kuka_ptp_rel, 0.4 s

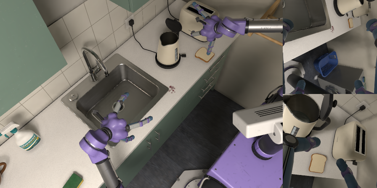R joints 3 113 123 -132 65 -40, 607 -500 321, 70 -26 -67, -33 -94 2, 58, tips 0 -42 179, 146 0 158, 0 36 179, -146 0 158. L joints 31 31 117 -136 126 -51, 527 162 289, 17 -79 -60, 52 -44 73, 195, tips 0 110 179, 110 0 179, 0 -110 179, -110 0 179. Camera 116 409 1262, 40 -33 -85, -72 -69 -7

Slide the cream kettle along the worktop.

R: PTP_REL {A1 -10.31, A2 1.12, A3 -5.53, A4 -2.79, A5 -14.47, A6 3.69}
R: GRIP(48.2)
R: SET_thumb({thumb_x 0.0, thumb_y 3.4, thumb_z -0.1})
R: SET_index({index_x -0.4, index_y 0.0, index_z 0.2})
R: SET_middle({middle_x 0.0, middle_y -1.1, middle_z 0.0})
R: SET_ring({ring_x 0.5, ring_y 0.0, ring_z 0.2})
L: PTP_REL {A1 -0.55, A2 -17.31, A3 -9.16, A4 -10.70, A5 0.38, A6 -6.22}
